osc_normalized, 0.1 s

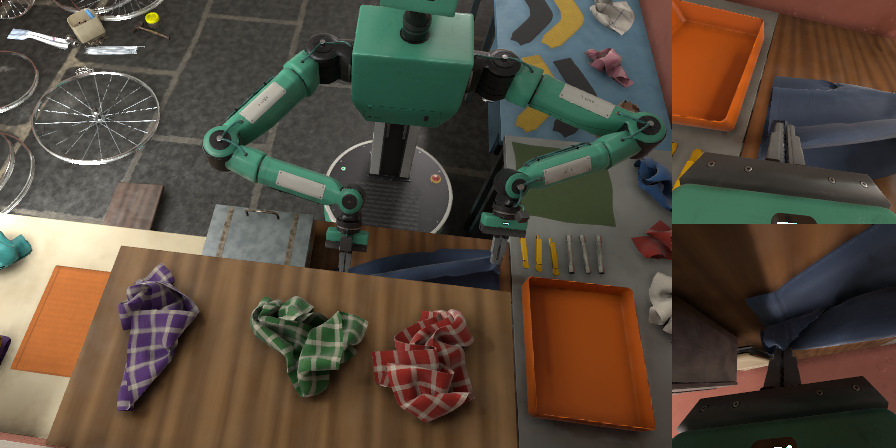R 644 -115 80, 74 0 -68, 1 100 1, 3. L 562 289 109, 74 -1 -68, 0 -100 1, 4. Base. Camera 1123 -60 1277, -46 -7 -88, -14 99 -1

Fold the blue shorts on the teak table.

[0.039, -0.003, 0.046, 0.004, -0.020, 0.000, 0.97, 0.066, -0.001, 0.074, -0.005, -0.024, -0.002, 0.96, 0.000, 0.000, 0.000]
